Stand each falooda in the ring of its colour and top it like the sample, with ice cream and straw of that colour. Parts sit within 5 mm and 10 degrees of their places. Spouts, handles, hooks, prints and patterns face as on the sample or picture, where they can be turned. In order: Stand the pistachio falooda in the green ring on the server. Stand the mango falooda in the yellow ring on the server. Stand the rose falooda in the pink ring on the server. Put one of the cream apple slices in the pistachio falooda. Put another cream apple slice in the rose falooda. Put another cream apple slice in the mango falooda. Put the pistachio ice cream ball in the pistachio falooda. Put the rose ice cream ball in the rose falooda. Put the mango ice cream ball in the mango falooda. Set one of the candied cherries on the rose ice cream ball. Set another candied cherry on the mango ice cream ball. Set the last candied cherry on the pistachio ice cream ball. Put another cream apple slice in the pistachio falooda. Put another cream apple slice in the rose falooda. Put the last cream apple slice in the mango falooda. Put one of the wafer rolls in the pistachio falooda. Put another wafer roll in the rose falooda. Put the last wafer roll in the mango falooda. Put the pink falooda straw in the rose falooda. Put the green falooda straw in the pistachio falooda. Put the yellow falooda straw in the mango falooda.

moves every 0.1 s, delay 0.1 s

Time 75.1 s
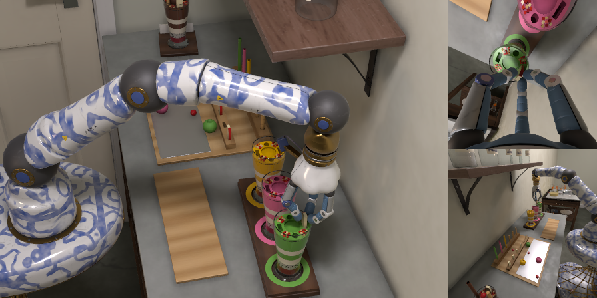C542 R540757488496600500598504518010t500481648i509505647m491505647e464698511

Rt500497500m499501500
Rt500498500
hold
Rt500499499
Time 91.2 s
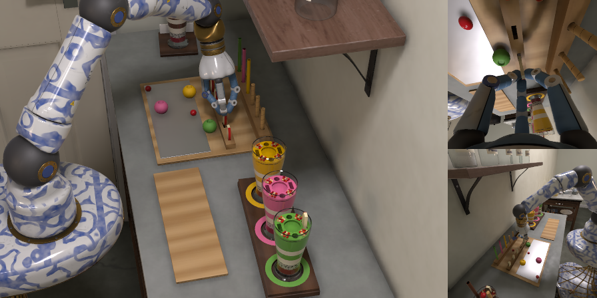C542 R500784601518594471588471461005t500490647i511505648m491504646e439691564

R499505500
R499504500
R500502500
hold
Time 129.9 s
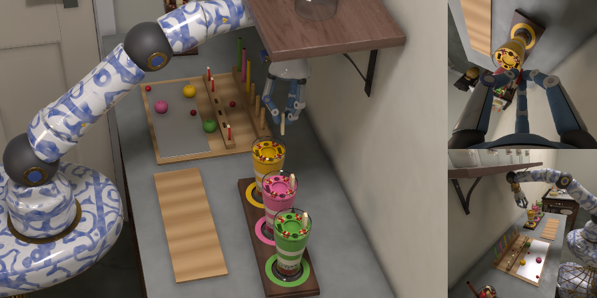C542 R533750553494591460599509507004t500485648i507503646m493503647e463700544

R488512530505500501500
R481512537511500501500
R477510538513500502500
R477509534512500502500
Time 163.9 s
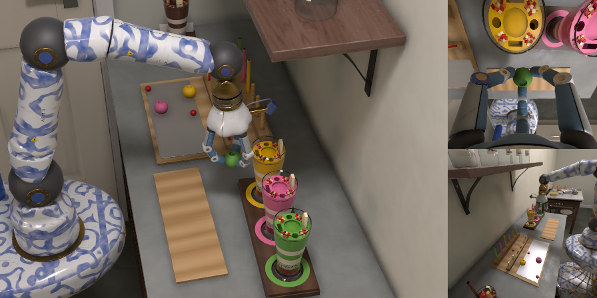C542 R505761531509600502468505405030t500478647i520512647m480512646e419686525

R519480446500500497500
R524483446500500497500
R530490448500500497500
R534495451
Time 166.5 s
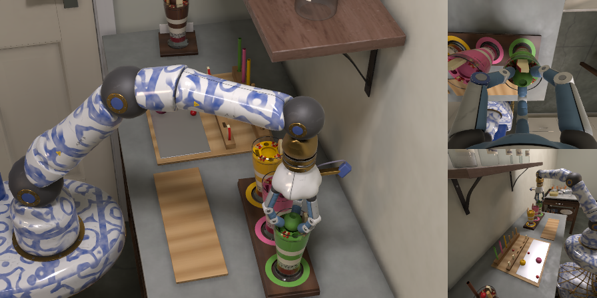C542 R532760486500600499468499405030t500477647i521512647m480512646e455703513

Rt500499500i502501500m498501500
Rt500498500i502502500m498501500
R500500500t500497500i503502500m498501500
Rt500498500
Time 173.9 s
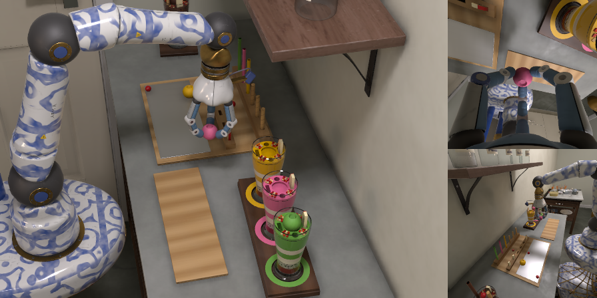C542 R494761554493600496497496400030t500478647i520511646m479512646e422686530

R536487451499513501500
R539490453500512501500
R540492456500511500500
R539494459499509499500e535516491
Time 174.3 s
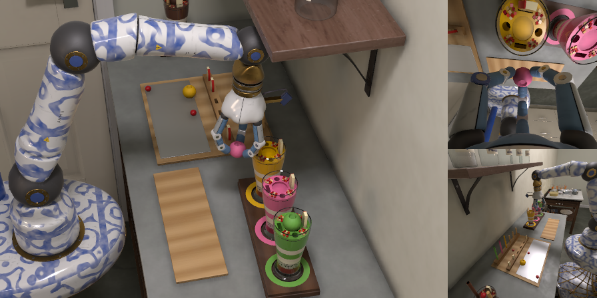C542 R509756533491600498477496403030t500478647i520511646m479512646e432689527

R535496463499506499500
R532497467499504499500
R526499475
R520502481500501500500
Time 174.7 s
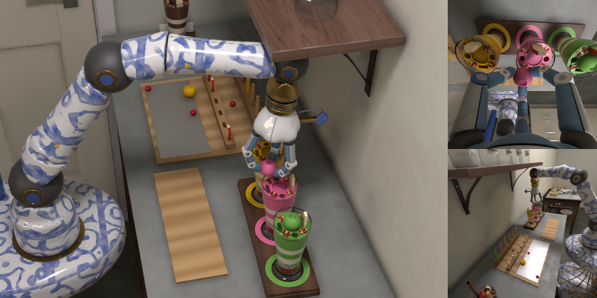C542 R524754517491600497468495405030t500478647i520511646m479512646e447697523

R511506489500501500500
R504511496
R500509500
hold
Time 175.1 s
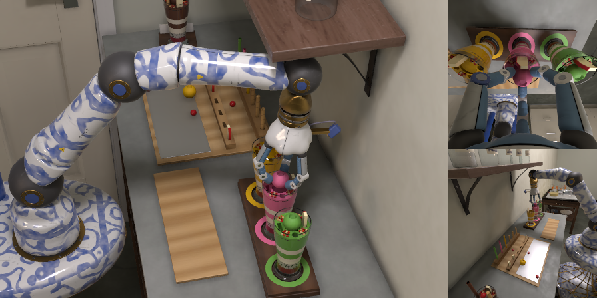C542 R528757513491600498467495406030t500478647i520511646m479512646e453701521

R500501500
hold
hold
hold
R499501501500500499500
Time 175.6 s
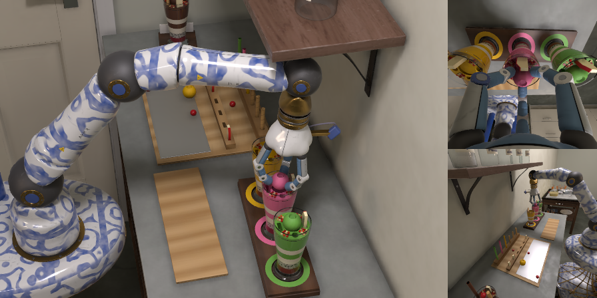C542 R528758513491600497468495406030t500478647i520511646m479512646e453701522

R500502502
R500503502
R500503501
hold
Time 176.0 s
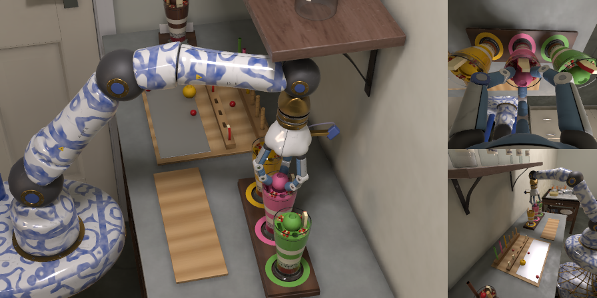C542 R528759513492600497468495406030t500478647i520511646m479512646e452700522

R500500500
hold
hold
R500501500t500504499i497498499m504498499
Rt500501500i499499500m501499500
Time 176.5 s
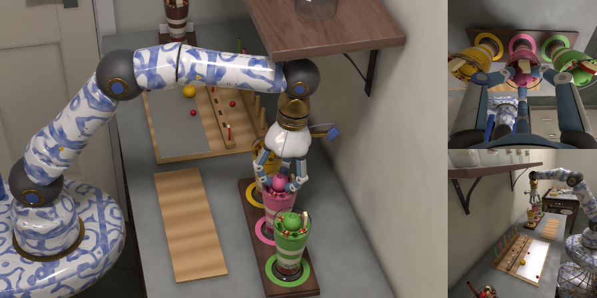C542 R528759514492600497468495406030t500478647i520511646m479512646e452700522

Rt500499500i501500500m499500500
Rt500498500i501501500m499501500
Rt500498500i502501500m498501500
Rt500497500i502501500m498501500
hold
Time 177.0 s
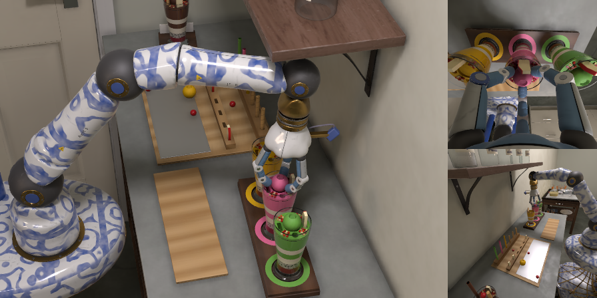C542 R528760514492600497468495406033t500476647i522512647m478513647e452700522

R500497500t500496500i503502500m498501500
R500489500t500494500i505503500
R499485500500500498500t500494500i503502500
R497489500502500492500t500498500i501501500
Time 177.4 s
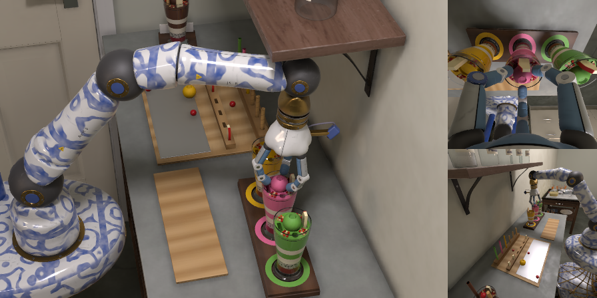C542 R528758514492600497468495406040t500472647i524514646m476514647e452700522

R491494502503500488500m499500500
R481494505503499487500
R472493512502499490500t500501500
R462494520500498497500
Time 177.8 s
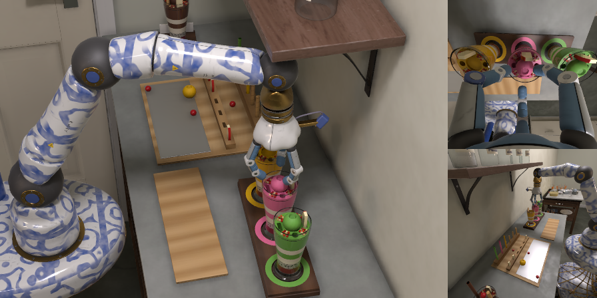C542 R525754515507600501468503405043t500470647i526515646m475514647e439692522

R458497530498497503500
R460500541497495506500
R465504549497494507500
R473508555497493506500
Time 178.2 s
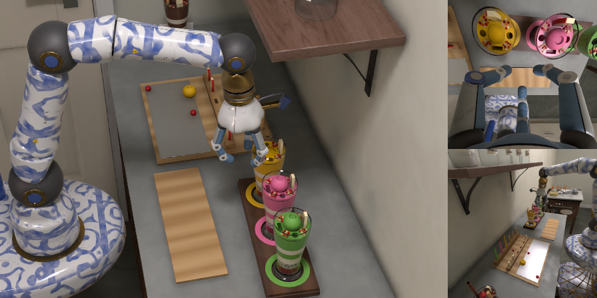C542 R508753528508600500473502404042t500471647i525515646m475514647e422686524

R480510558498492505500
R484512560498492503500
R486514561498492501500
R488515560499492500500
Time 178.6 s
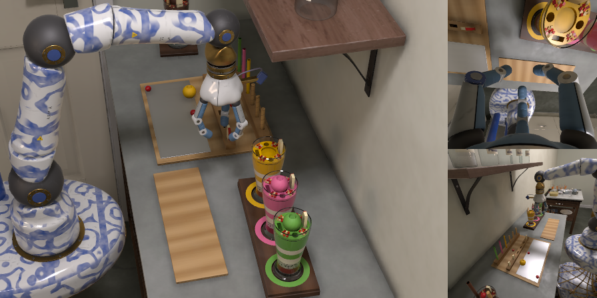C542 R498757553502600496484496401042t500471647i525515646m475514647e421686528

R488515559499492500500
R486515559499491501500
R485516559499492501500
R483517558499492501500
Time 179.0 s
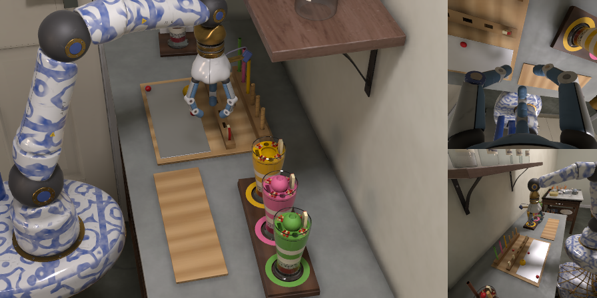C542 R492764579502600493497493400042t500471647i525515646m475514647e426689536

R482517557498492502500
R482517557498492503500
R483517558498492503500
R485518558499493503500
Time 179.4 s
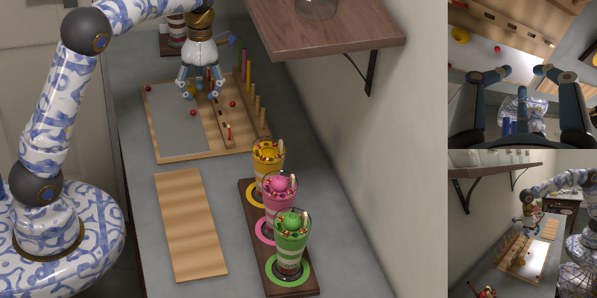C542 R485771605500599489509489401042t500471647i525515646m475514647e433695550

R487521557499494504500e519533540
R490524553499496504500e518539541
R493526543500498504500
R496526526500499503500
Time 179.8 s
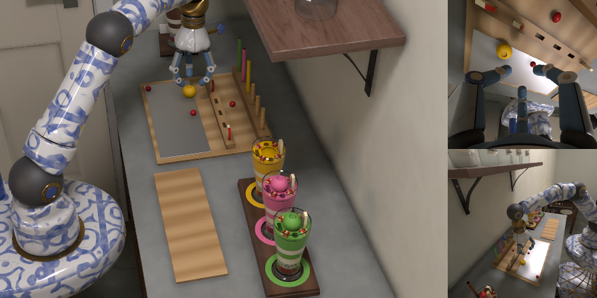C542 R479781630495599486518487403042t500471647i525515646m475514647e441710568

R499521511500500502500
R500512504
hold
hold
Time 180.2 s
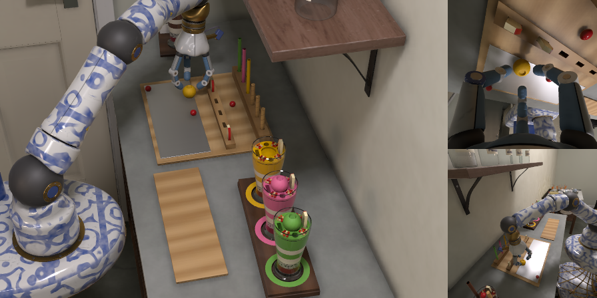C542 R477790637492599485519487403042t500471647i525515646m475514647e444719575

hold
hold
R501506499
R501512499501499500500
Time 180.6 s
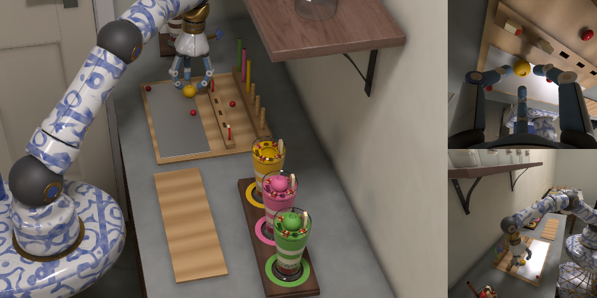C542 R477790637492599485519487403042t500471647i525515646m475514647e444718575

R501512500
R500509500
R500506500
hold
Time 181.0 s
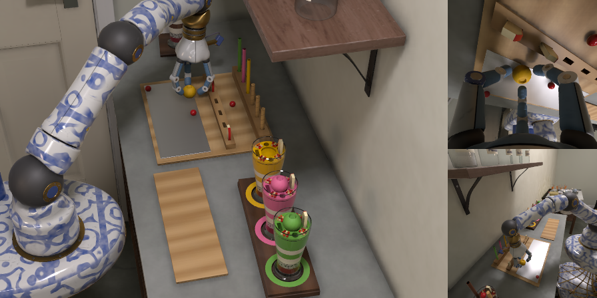C542 R478795637492599486520488403042t500471647i525515646m475514647e444719575

hold
hold
Rt500505500i496498500m505498500
R500501499
Rt500505500i496498500m505498500
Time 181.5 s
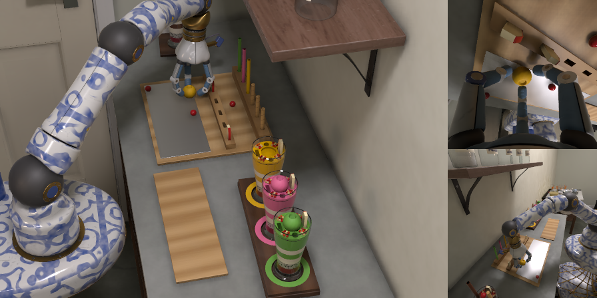C542 R478795637492599486520488403039t500473647i524514646m476514647e444719575

R500500500t500505500i496498500m504497500
Rt500505500i496498500m504497500
Rt500501500i496497500m500499500
R500498500t500503498i497498498m504497498
R500493500t500505497i495497497m507496496
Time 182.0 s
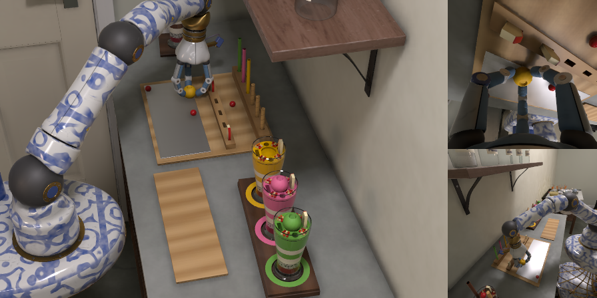C542 R478795637492599486520488403031t500477647i521512647m480512647e444719575

R500487498t500505498i496498498m506497497
R502484491500501500500t500504499i497498499m504497498
R506484481
R511480468500502500500
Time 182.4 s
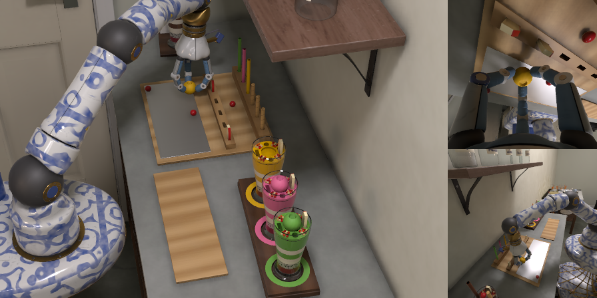C542 R478791636492599486520488403030t500477647i520512646m480512646e444717574

R514475457500504500500
R516472450500507500500
R517472448500509500500i495497498m505497498
R519473447499510500500t500505498
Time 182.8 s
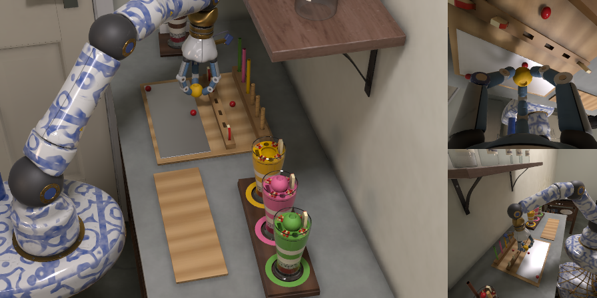C542 R484781618492599488513489402030t500477647i521512646m480512646e442705561

R520474447499510500500
R523475447499510500500
R523475448499510501500m505496498
R526478448499511501500
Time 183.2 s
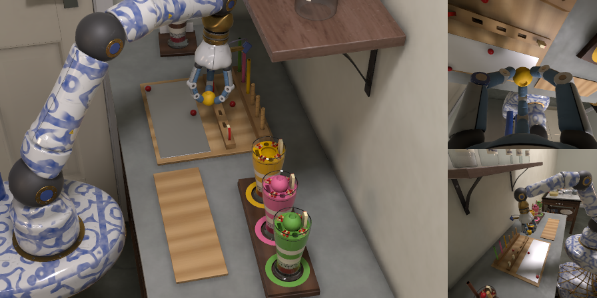C542 R492769595490599489498489401030t500478647i520512646m481512646e439697547

R529481448499511500500e506497479
R531483449500510500500
R532485449500510500500
R532487450499509500500
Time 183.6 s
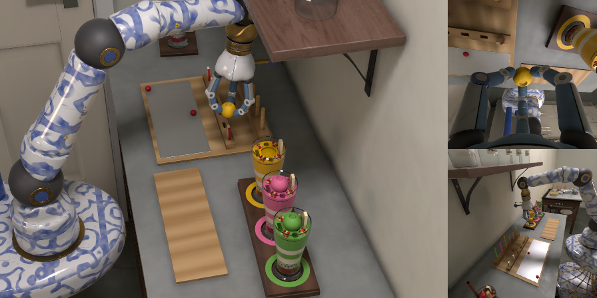C542 R503761575488599490484489402030t500478647i520512646m480512646e441695538

R530488452499508500500
R527491458499506500500
R523493464499504500500
R519497470
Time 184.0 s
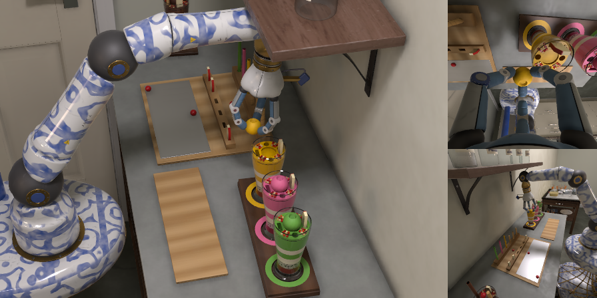C542 R517755551486599492470488405030t500478647i520512646m480512646e448698533

R516500476500501500500
R509506486
R503512495
R500509499499500500500
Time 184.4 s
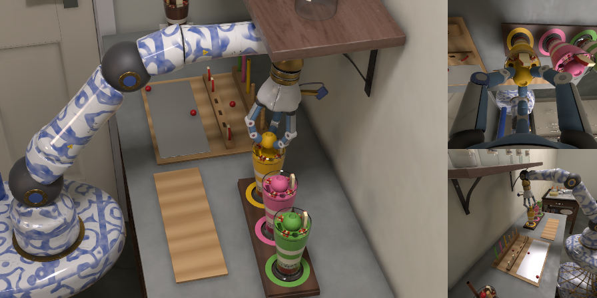C542 R524755541486599492468488406030t500478647i520512646m480512646e453702530

R500504500
hold
hold
Ri494498497
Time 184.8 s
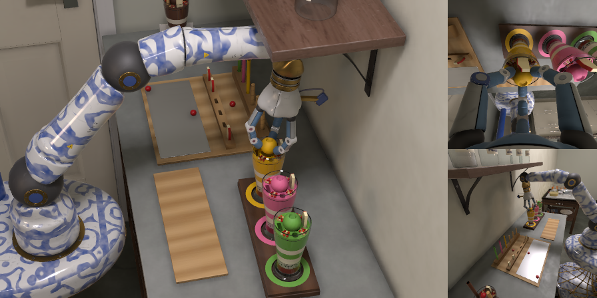C542 R524758540485599492468487406030t500478647i520512646m480512646e453702530

hold
hold
R500500500500500499500
R500501501
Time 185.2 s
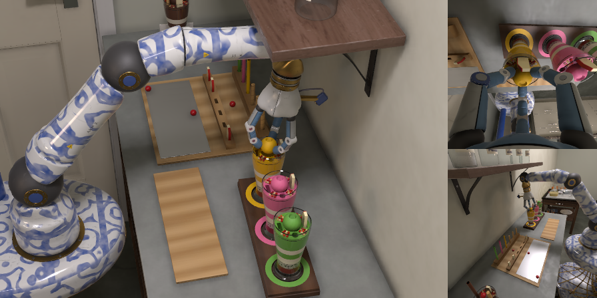C542 R524758540486599491468487406029t500478647i520512646m480512646e453702530

R500501501500500498500i496497499
hold
R500501500500500499500
R500503501
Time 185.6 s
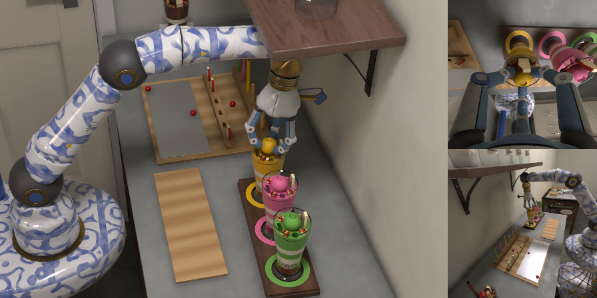C542 R524758541488599491468488406030t500478647i520512646m480512646e452701530

hold
R500500500
hold
hold
Rt500503499i496498499m504497499
